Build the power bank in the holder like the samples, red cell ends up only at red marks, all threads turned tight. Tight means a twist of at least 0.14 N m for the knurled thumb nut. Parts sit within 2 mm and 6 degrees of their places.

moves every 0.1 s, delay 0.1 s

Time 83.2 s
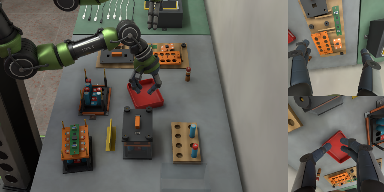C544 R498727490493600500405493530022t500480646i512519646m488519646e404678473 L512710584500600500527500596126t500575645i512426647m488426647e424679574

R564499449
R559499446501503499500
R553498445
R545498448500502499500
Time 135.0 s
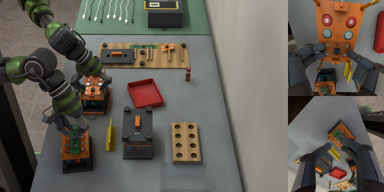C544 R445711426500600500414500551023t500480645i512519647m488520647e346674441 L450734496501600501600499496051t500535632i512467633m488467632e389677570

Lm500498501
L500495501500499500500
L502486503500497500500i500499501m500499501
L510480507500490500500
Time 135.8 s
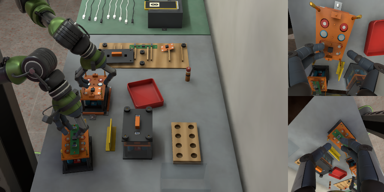C544 R445711426500600500414500551023t500480645i512519647m488520647e346674441 L456729499500600501599500513050t500534631i512467633m488467633e389678566

L551506535499453504500m500506499
L552507538498451504500t500499499i500501499m500501499
L551508540498450503500t500497499i500502499m500502499
L550508541497450503500t500498500i500503500m500503500
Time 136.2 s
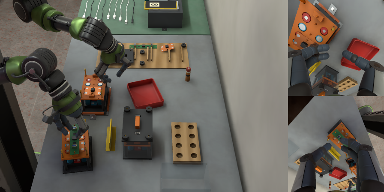C544 R445711426500600500414500551023t500480645i512519647m488520647e346674441 L471730509495600498581505559029t500523629i512477631m488477631e393681555

L548508543497449502500t500498500i500502500m500501500
L546508544497449502500t500497499i500503500m500502500
L544507546497450501500t500499500i500501500m500501500
L542507547497450501500t500497499i500502499m500502499
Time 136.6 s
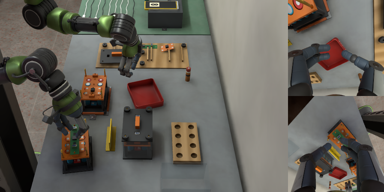C544 R445711426500600500414500551023t500480645i512519647m488520647e346674441 L487733522495599490538511592025t500521629i512479630m488479630e404681546

L539507549497450500500t500501501i500501500m500501500
L536507551497450499500
L534507553496450499500i500500501m500500501
L531507554496450498500
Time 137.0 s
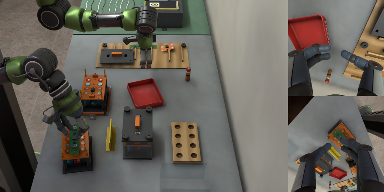C544 R445711426500600501414500551023t500480645i512519647m488520647e346674441 L500735537501599485484515598022t500520629i512481630m488480630e418680544

L529507556497450498500
L528508557497450497500
L526508558498450497500
L524507557498451497500
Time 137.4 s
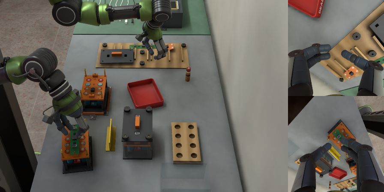C544 R445711426500600500414500551023t500480645i512519647m488520647e346674441 L511738554512598484436520574023t500521629i512480631m488480631e429678547

L522507556498452497500
L520506553499456496500
L517505547499461497500
L514504539500467497500
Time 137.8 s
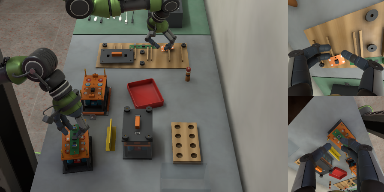C544 R445711426500600500414500551023t500480645i512519647m488520647e346674441 L518740569521597489410523537023t500521629i512480631m488480631e439674554

L511503532500472497500
L507502524501480498500
L504501515500488499500
hold
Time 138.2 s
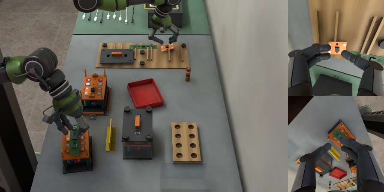C544 R445711426500600500414500551023t500480645i512519647m488520647e346674441 L523742582526596497404526503023t500521629i512480631m488480631e444671559

hold
L499499500
hold
hold
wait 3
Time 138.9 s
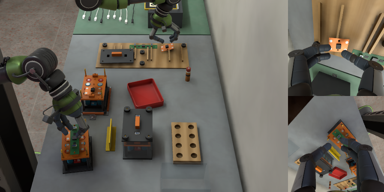C544 R445711426500600500414500551023t500480645i512519647m488520647e346674441 L524742585527596499404527496023t500521629i512480631m488480631e445670560

L498498499
hold
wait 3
L499508499501500499500
L500517498
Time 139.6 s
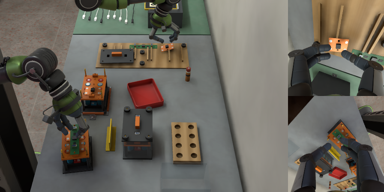C544 R445711426500600500414500551023t500480645i512519647m488520647e346674441 L524742585527596499404527496023t500521629i512480631m488480631e444671560

L499521498500501499500
L499519499
L499512500500500499500
L499506500
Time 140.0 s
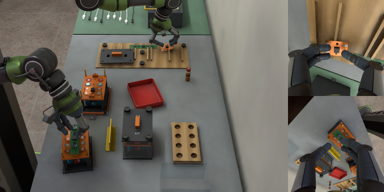C544 R445711426500600500414500551023t500480645i512519647m488520647e346674441 L524747584528596499404528496023t500521629i512480631m488480631e445670560

hold
hold
hold
Lt500495500i500505500m500505500
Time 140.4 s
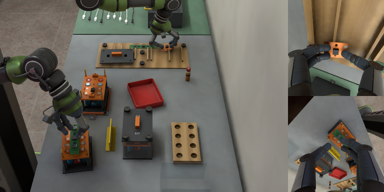C544 R445711426500600500414500551023t500480645i512519647m488520647e346674441 L524749584528596500404528496023t500521629i512480631m488480631e445670560

hold
Lt500495500i500505500m500505500
Lt500495500i500505500m500505500
Lt500495500i500505500m500505500
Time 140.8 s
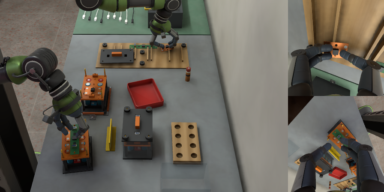C544 R445711426500600500414500551023t500480645i512519647m488520647e346674441 L524749584528596500404528496016t500517629i512484631m488484631e445670560

Lt500495500i500505500m500505500
Lt500499500i500501500m500501500
Lt500498498i500502498m500502498
hold
hold
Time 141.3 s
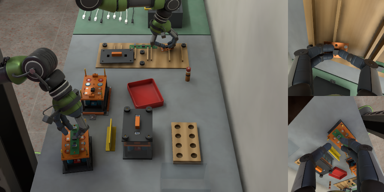C544 R445711426500600500414500551023t500480645i512519647m488520647e346674441 L524749584528596500404528496009t500513630i512488632m488487632e445670560

Li500501499
hold
hold
L499498499
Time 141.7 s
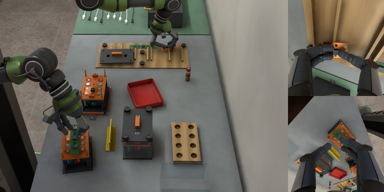C544 R445711426500600500414500551023t500480645i512519647m488520647e346674441 L524750584528596500404528496009t500513629i512488631m488487631e445670560

L499496499500501500500
L495495495500506500500
L490493490500512501500
L484492484500519502500
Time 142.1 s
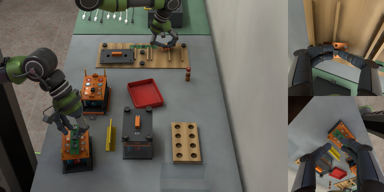C544 R445711426500600500414500551023t500480645i512519647m488520647e346674441 L524749584528596499404528499009t500513629i512488631m488487631e445670560

L479490480501525502500
L474487474501532503500
L469485468502539504500
L465483463502544504500
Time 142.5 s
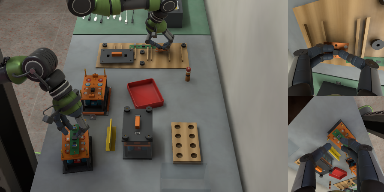C544 R445711426500600500414500551023t500480645i512519647m488520647e346674441 L518746578525596493406526521009t500513629i512488630m488487631e438674556

L462482460503548504500
L460481458503550504500
L459481457504551504500
L458481457504552503500
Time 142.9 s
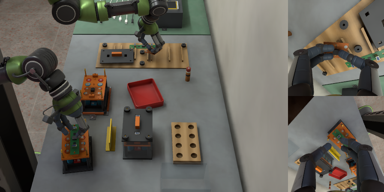C544 R445711426500600500414500551023t500480645i512519647m488520647e346674441 L507741566516598486427521565009t500513629i512488630m488487631e426678550

L458481457505552503500
L459481457505552502500
L459481457505552501500
L459481457505552501500
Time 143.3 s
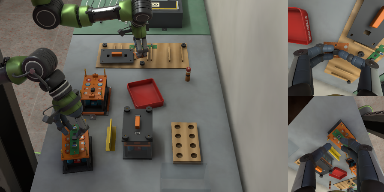C544 R445711426500600500414500551023t500480645i512519647m488520647e346674441 L492734551503599486480515597009t500513629i512488630m488487631e410681547

L458480457505552500500
L458480457505552499500
L458481457504552498500
L458481458504552498500
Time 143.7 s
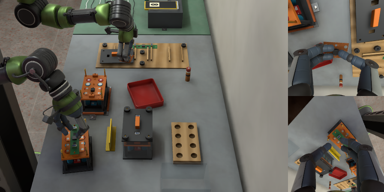C544 R445711426500600500414500551023t500480645i512519647m488520647e346674441 L479728537496600492536508593009t500513629i512488630m488487631e395681549

L458481458503552497500
L458481457502552497500
L458482457502551497500
L459486458501550496500
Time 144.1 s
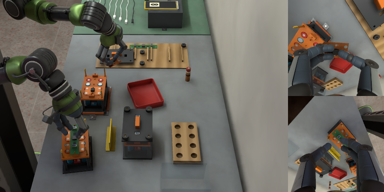C544 R445711426500600500414500551023t500480645i512519647m488520647e346674441 L466722524497600499581503559009t500513629i512488630m488487631e383679559

L461492460501548496500
L467507466500541497500
L473522473499533498500
L483532482499521499500
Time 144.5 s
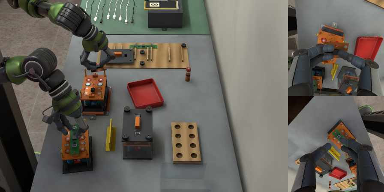C544 R445711426500600500414500551023t500480645i512519647m488520647e346674441 L455721512501600502599498512009t500513629i512488630m488487631e380675572

L490532490
L496523496499505500500
L498513499
hold
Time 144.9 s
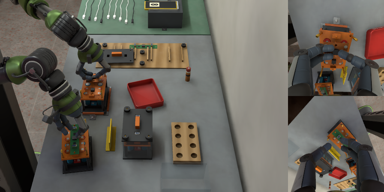C544 R445711426500600500414500551023t500480645i512519647m488520647e346674441 L451730508502600501600498498009t500513629i512488630m488487631e380674576

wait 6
L500500500
hold
hold
L500501500500501501500
L500502501500502502500
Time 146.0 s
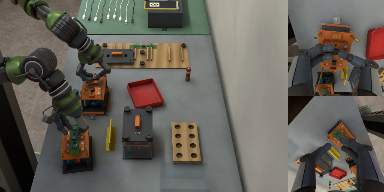C544 R445711426500600500414500551023t500480645i512519647m488520647e346674441 L451731508502600500600498498009t500513629i512488630m488487631e379674576

L500504501
L499506501
L499507500
L499506500
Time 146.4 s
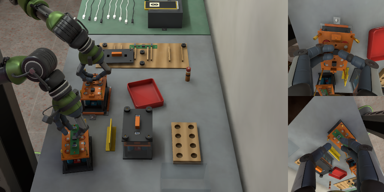C544 R445711426500600500414500551023t500480645i512519647m488520647e346674441 L451732509500600500600500496009t500513629i512488630m488487631e379674576

L500504500
L500502500
hold
hold
